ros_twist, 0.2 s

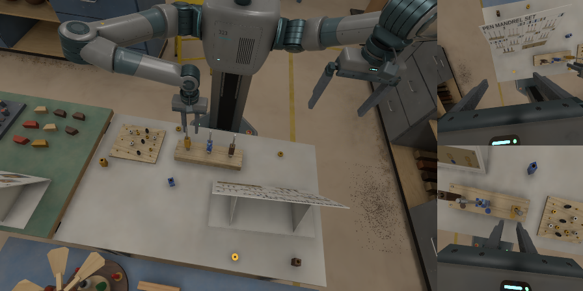R 446 -130 950, 11 1 -99, 5 -100 -1, 36. L 524 308 1287, 0 0 -100, 0 -100 0, 128. Base. Camera 996 14 1756, -52 -2 -85, -15 99 7

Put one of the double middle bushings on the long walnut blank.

right_twist: {linear: {x: 0.055, y: -0.212, z: -0.037}, angular: {x: 0.06, y: -0.27, z: 0.12}}
right_gripper: {position: 0.036}
left_twist: {linear: {x: 0.000, y: -0.002, z: 0.000}, angular: {x: 0.00, y: 0.00, z: 0.00}}
left_gripper: {position: 0.128}
cmd_vel: {linear: {x: 0.000, y: 0.000}, angular: {z: 0.00}}
